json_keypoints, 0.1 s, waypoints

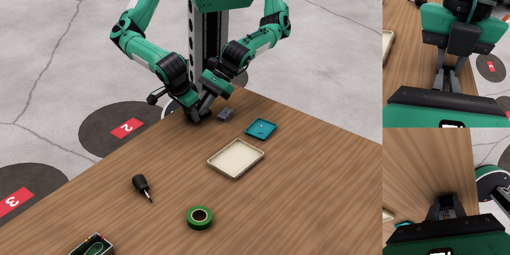R 723 -324 839, -12 31 -94, -93 -36 0, 34. L 718 -297 852, 26 -66 -70, -93 -37 0, 14. Camera 1799 -617 1651, -76 21 -61, 27 96 -2
{"right": {"points": [737.8, -361.2, 952.5, 748.6, -314.0, 839.4, 698.2, -333.4, 839.4]}, "left": {"points": [687.4, -218.1, 936.7, 702.4, -303.7, 852.2, 734.3, -291.1, 852.1]}}

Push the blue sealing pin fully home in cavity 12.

{"right": {"points": [737.3, -360.6, 940.9, 742.8, -315.3, 827.8, 701.7, -331.2, 828.0]}, "left": {"points": [689.3, -218.0, 935.8, 698.1, -305.6, 851.2, 740.8, -289.3, 851.0]}}
